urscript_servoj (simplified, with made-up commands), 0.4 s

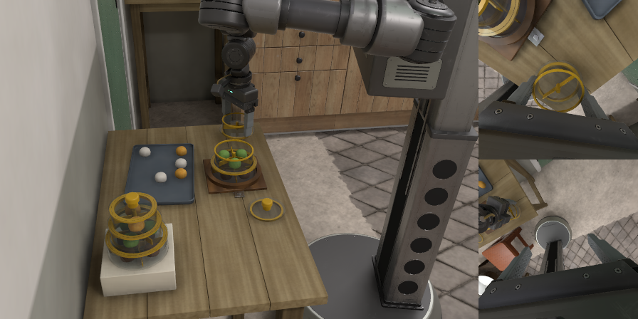R joints 133 28 -92 134 -75 40 -159, 353 -161 333, 0 0 -100, 0 -100 0, 110. L joints 98 6 -115 109 -65 0 55, 440 60 47, 0 0 -100, 69 -72 0, 81. Torso joints 725. Base. Camera 349 1200 687, 6 -83 -55, -100 -9 2
right: servoj([2.3221, 0.4880, -1.6024, 2.3344, -1.3015, 0.6936, -2.7781])
right: rq_move(0)
left: servoj([1.7115, 0.1065, -1.9994, 1.8993, -1.1371, -0.0006, 0.9524])
left: rq_move(67)
set_torso([0.725])
set_base([0.000, 0.000, 0.0000])

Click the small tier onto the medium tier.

right: servoj([2.3193, 0.4859, -1.6035, 2.3348, -1.3007, 0.6899, -2.7765])
left: servoj([1.8602, 0.2660, -2.0145, 2.0601, -1.1167, 0.0829, 0.3497])
left: rq_move(74)
set_torso([0.727])
set_base([0.000, 0.000, 0.0002])
